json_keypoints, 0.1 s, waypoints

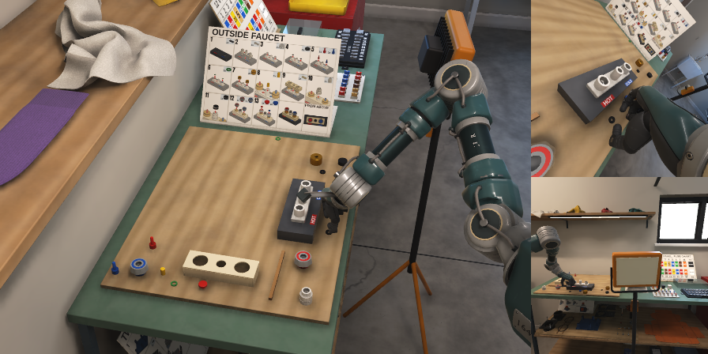R 163 -577 51, 0 0 -100, -36 -93 0, 14, tips 17 26 106, 18 67 108, 7 43 74, -10 41 66, -21 39 60. Base. Camera 895 458 1152, -37 -70 -60, -88 47 0
{"arm": {"points": [163.4, -576.2, 171.5, 169.4, -560.7, 51.4, 157.2, -592.9, 51.6], "thumb": [16.8, 25.9, 106.5], "index": [17.6, 67.2, 107.9], "middle": [6.7, 43.5, 74.0], "ring": [-9.8, 40.8, 65.5], "little": [-21.0, 39.2, 59.8]}, "base": [0.0, 0.0, 0.000]}

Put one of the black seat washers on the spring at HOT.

{"arm": {"points": [162.5, -577.2, 154.8, 168.5, -561.5, 34.8, 154.4, -592.6, 34.9], "index": [17.6, 67.3, 107.9], "middle": [6.6, 43.7, 73.4], "little": [-21.6, 39.3, 59.3]}, "base": [0.4, -0.1, 0.000]}
